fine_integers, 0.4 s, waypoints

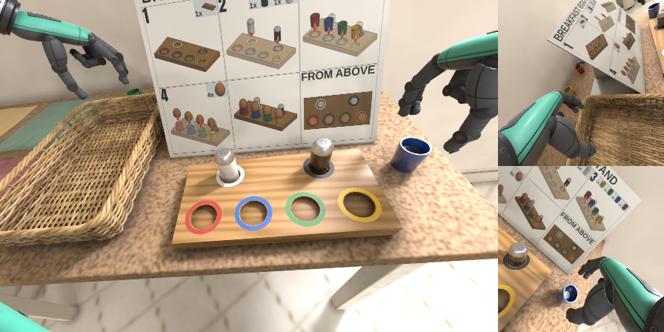R 539 -121 892, 0 1 -100, 91 41 0, 68, tips 15 5 124, 23 89 125, 7 89 125, -10 40 66, -22 39 60. L 535 470 931, 0 -1 -100, -84 54 -1, 69, tips 15 -4 124, 24 -89 126, 6 -88 125, -10 -41 66, -21 -39 60. Base. Head 19 28. Camera 246 30 1092, 61 29 -74, 30 -95 -12
53913,-12125,89160,-17009,-26363,-52,6849,1539,514,12421,2348,8862,12549,666,8865,12515,-990,4021,6586,-2157,3935,5955,53461,47038,93050,15048,-27527,177,6915,1508,-446,12440,2392,-8891,12585,625,-8830,12539,-976,-4061,6594,-2113,-3868,5977,0,0,0,3330,4818

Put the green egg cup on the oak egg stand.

53930,-12127,89138,-17000,-26355,-48,6886,1542,491,12418,2345,8881,12548,662,8884,12517,-990,4020,6582,-2144,3912,5948,64318,53955,91992,15140,-27587,134,6956,1518,-392,12430,2393,-8829,12581,621,-8809,12537,-983,-4095,6572,-2088,-3862,5981,0,-1,-1,3330,4818
